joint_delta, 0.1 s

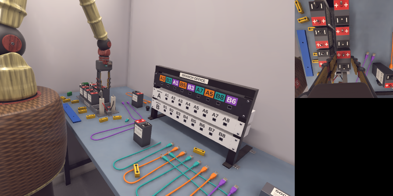R joints -15 16 33 99 0 33 -65, 533 133 119, -1 0 -100, 99 -17 0, 46. Torso joints 316. Base. Camera -89 -748 440, 73 60 -33, 65 -75 9

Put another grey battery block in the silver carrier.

R500510507497499484501487 B500500500
